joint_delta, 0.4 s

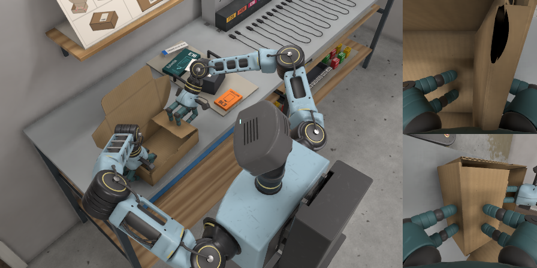R joints 113 49 -119 92 -38 59 111, 510 -132 66, -1 64 -77, -2 77 64, 37, tips 19 -26 111, 19 26 111, -19 26 111, -19 -27 111. L joints 118 16 -130 86 -57 63 143, 506 79 -3, 0 -2 -100, -2 100 -2, 36, tips 19 26 111, 19 -26 111, -19 -26 111, -19 26 111. Torso joints 541. Base. Camera -169 466 1122, 43 -46 -78, -76 -65 -3

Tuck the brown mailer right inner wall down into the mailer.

R555394433494392518620499t500500500i500500500m500501501r500501499 L491493496494498498500505t500500500i500494504m500492504r500500500 B500500500
